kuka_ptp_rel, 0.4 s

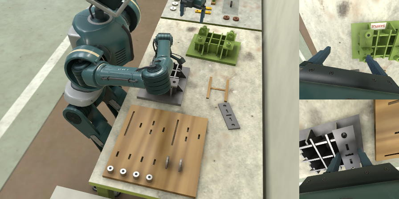R joints 107 17 -98 120 -77 79 101, 302 -5 948, 0 1 -100, 0 -100 -1, 52. L joints 0 115 2 108 -66 85 -94, 359 440 1020, -1 1 -100, 93 -36 -1, 110. Torso joints 344. Base. Camera 500 -1037 1875, -17 68 -71, 97 25 0

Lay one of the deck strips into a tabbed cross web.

R: PTP_REL {A1 -0.10, A2 -0.70, A3 -0.04, A4 -0.22, A5 -0.18, A6 -0.18, A7 0.48}
R: GRIP(41.6)
L: PTP_REL {A1 0.38, A2 -0.03, A3 -0.18, A4 0.17, A5 -0.02, A6 0.10, A7 0.08}
